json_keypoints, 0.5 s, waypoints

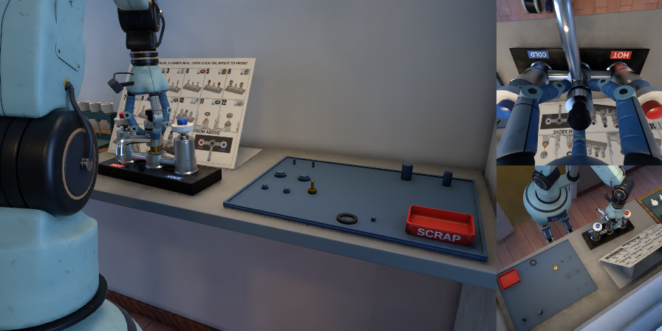R 357 191 115, 0 0 -100, 52 86 0, 30, tips 0 -23 146, 20 12 146, -20 12 146. Base. Camera -257 -404 308, 83 46 -32, 48 -88 -2
{"arm": {"points": [357.0, 191.3, 234.6, 344.3, 169.3, 114.7, 370.3, 212.5, 114.6], "thumb": [0.0, -22.7, 146.0], "index": [20.0, 11.6, 146.3], "middle": [-20.5, 12.2, 145.7]}, "base": [0.0, 0.0, 0.000]}

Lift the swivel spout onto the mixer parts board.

{"arm": {"points": [356.7, 191.1, 284.9, 347.9, 175.6, 164.9, 366.1, 205.9, 164.9], "thumb": [0.0, 3.1, 132.1], "index": [-12.0, -7.2, 123.9], "middle": [9.2, -5.6, 125.0]}, "base": [-0.1, 0.0, 0.000]}
